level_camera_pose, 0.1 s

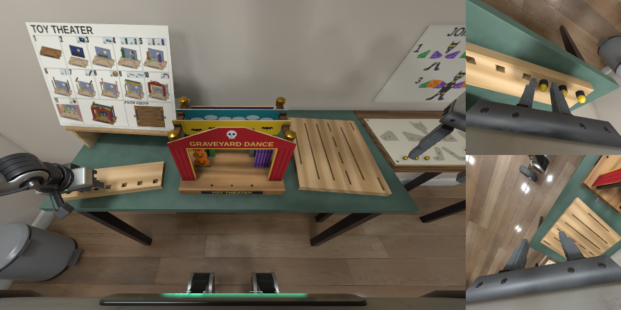R 365 247 174, 0 100 -1, -70 1 71, 60. L -441 490 254, -9 94 33, -97 0 -26, 29. Base. Head 0 52. Camera 530, 0 79 61, 100 0 0
R591562294500600499430501571060 L390622314491594533403500474029 B500500500 E500500

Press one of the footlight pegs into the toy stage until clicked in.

L390622314491594533403500475000
